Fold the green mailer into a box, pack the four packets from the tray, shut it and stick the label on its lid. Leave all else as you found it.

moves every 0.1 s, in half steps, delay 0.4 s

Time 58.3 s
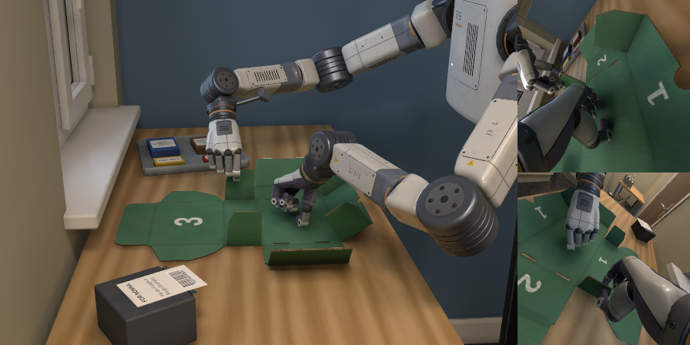C520 R487634595507600497507497400000t517536605i520550607m506545562r490543556l478542551e545586665 L518647569480598493540502409009t516469602i518434603m506456569r490460561l479460555e573603477

Rt502515492i502487490 Lm500500503r500500502l500500502
Rt502510495i502491493 Li499496504m500500503r500500503l500501503
R504496500499500508500t501509496i501491494 Lm500500503r500500503
R519486501498500521500i502491494 Lm500500503r500500503l501501502
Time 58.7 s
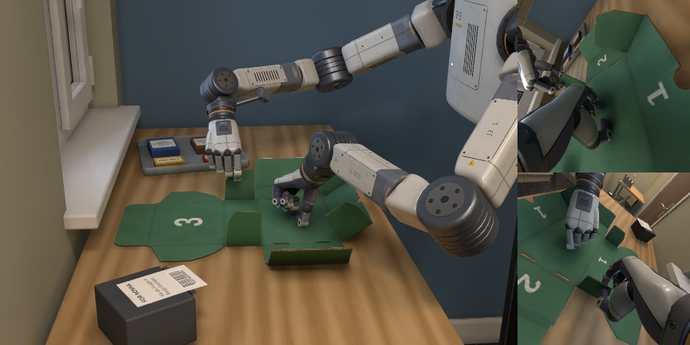C520 R486634595507600497507497400000t518536606i521550607m506545562r489543555l478542550e545586665 L518647569480598493540502409009t516470602i518434603m506456565r490459559l479460553e573603477

R535480504498500532500 Lt501507504l501500502
R550478504498500536500t502510495i502490493 Lm500500502
R558484503497500538500t502512493i503488491e553500575 Lr500501501
R562492502497500538500t502514491i503486489
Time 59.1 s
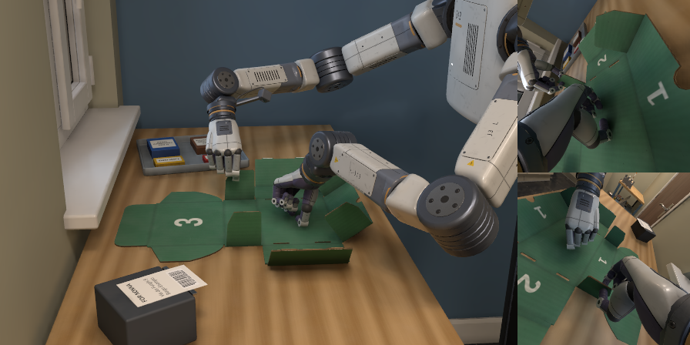C520 R487634595507600497507497400000t517536606i519550608m506545562r489543556l478542550e545586666 L518647569480598493540502409009t516469602i518434604m506456569r490459561l478460556e573603477

R564504503498500536500t503516490i504485487 Lm500500501
R564514503497500533500t503518489i504483486 Ll500500501
R561524504498498532500t504520487i505482484 L503524493r500500501
R557534504497498527500 L502514494
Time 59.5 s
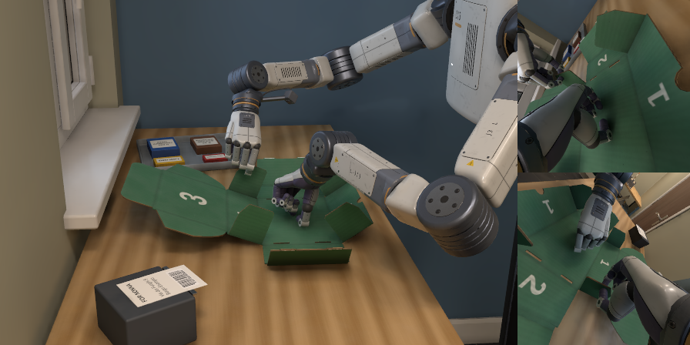C520 R494630596483598496508497400000t517536606i519550608m506545562r489543556l478542550e554587679 L518647569480598493540502408010t516470602i518434604m506457572r490459564l479460558e573603476

R545536502499500523500 L500492496496502498500
R530532502500500515500 L499462497e482480492
R514522502501500509500 L505430493500506500500
R506516502500500504500 L519408486502512501500i500499500m500500502r500500501l500500501
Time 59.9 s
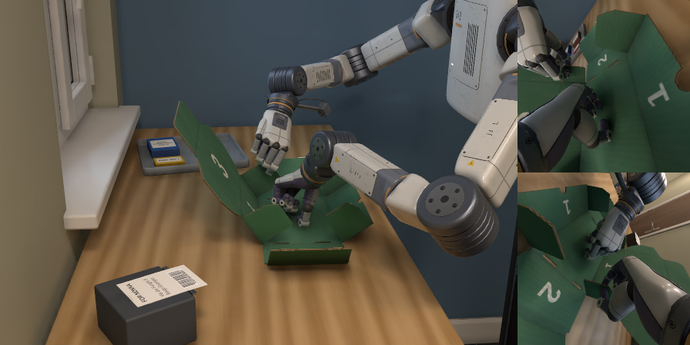C520 R505630596459591495508498400000t517537606i519550608m506545562r489543556l478542550e565588689 L519647569480598493540502408010t516470603i518434604m506457573r490460565l479461559e573603477

R502512501499500502500 L536414472502516501500i500499500
L529446478500512500500m500500501
hold
hold
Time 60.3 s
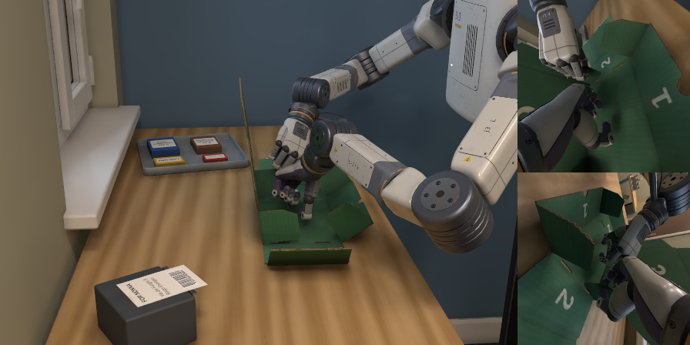C520 R511634596448585494509498400000t517537606i519550608m506545562r489543556l478542550e573590693 L519641568481598492539500408018t517476606i517430607m506457573r490460565l479460559e571600475

L497502501501500498500
L498502499
hold
R498500499500500500500 L498500499
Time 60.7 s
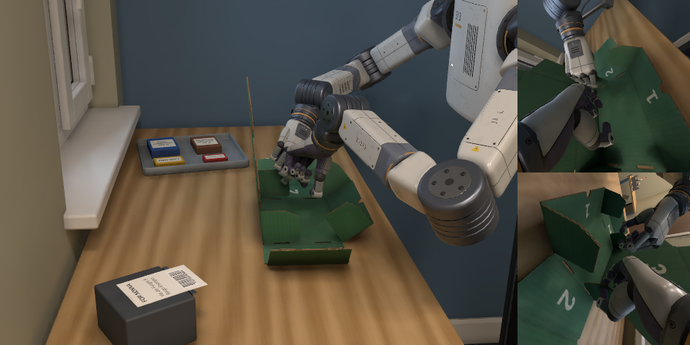C520 R511635596447585494509498400000t517537606i519550608m506545562r489543556l478542550e573591693 L524629564480598494531501405018t517476606i517430607m506457574r490460566l478461560e571594469

hold
hold
Rt503519488i505481484
hold
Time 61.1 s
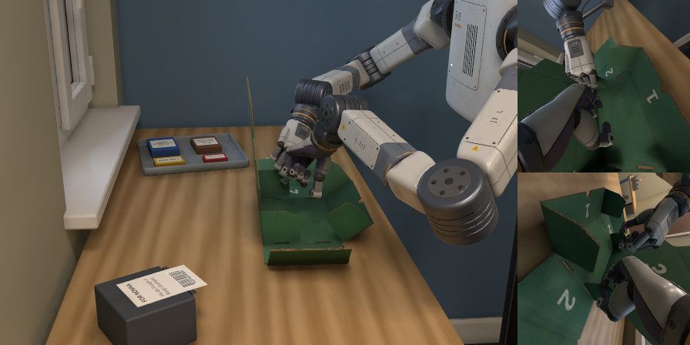C520 R511635596447585493509498400000t517537606i519550608m506545562r489543556l478542550e573591693 L524629564480598495531501405018t517476606i517430607m506457574r490460566l478461560e571594469

L503500499
R502510501501500498500 L516486487500504500500
R503514503502500496500 L536470472501508503500
R503516503 L557458452501514503500
R501512503 L568460436502518501500
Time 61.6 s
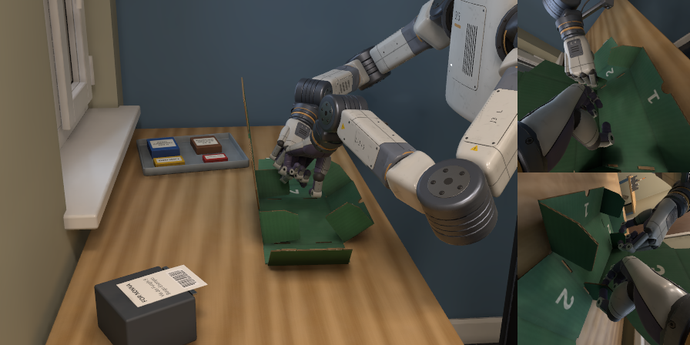C520 R511634596447584493509498400000t517537606i519550608m506545562r489543556l478542550e573591694 L524629565480598495531501405018t517476606i517430607m506457574r490460566l478461560e571594469

L565474423503522499500
L556492419503522499500
L540504430503520499500
L529510443503514499500
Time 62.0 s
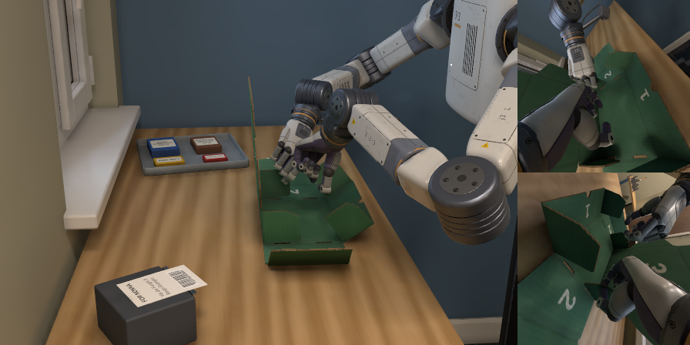C520 R512635596448585493509498400000t517537606i519550608m506545562r489543556l478542550e574591694 L530624560479598496527502404018t517476606i517429607m506457574r490460566l478461560e574590463

L512508466
L504504486500504500500
hold
hold
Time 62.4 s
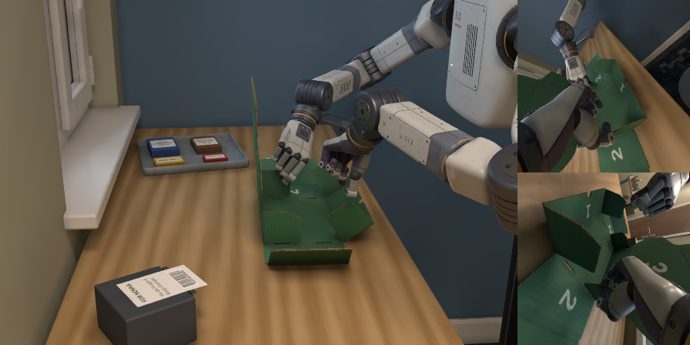C520 R512635596448585493509498400000t517537606i519550608m506545562r489543556l478542550e574591694 L540620547478598500514504401018t517476606i517429607m506457574r490460566l478461560e589580448

L498502499
hold
hold
hold
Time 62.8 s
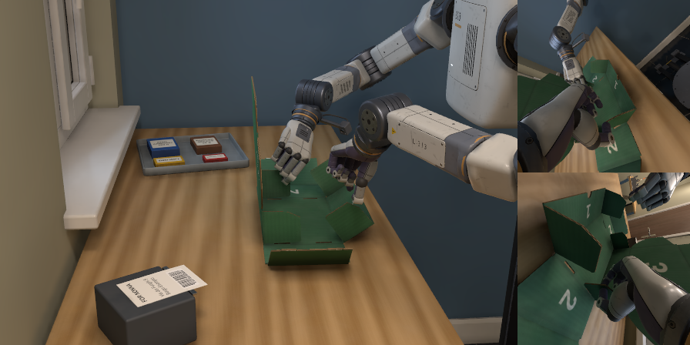C520 R512635596448585493509498400000t517537606i519550608m506545562r489543556l478542550e574591694 L543621541478598502509504400018t517476606i517429607m506457574r490460566l478461560e593576445

hold
L497502501
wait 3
Rt502519489i505481483 L498510499t500495500i500505500
L496520498
L496528498500502500500i500505500
L496528500i500505500
L496528500i500505500
